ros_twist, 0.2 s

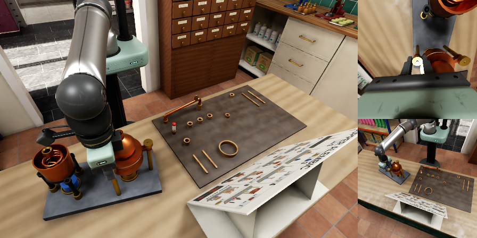R 742 -177 152, 1 0 -100, -99 17 -1, 26. Base. Camera 1053 -181 588, -61 39 -69, 51 86 4

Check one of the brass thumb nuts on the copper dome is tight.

twist: {linear: {x: -0.004, y: 0.000, z: 0.000}, angular: {x: 0.00, y: 0.00, z: 0.00}}
gripper: {position: 0.000}
cmd_vel: {linear: {x: 0.000, y: 0.000}, angular: {z: 0.00}}
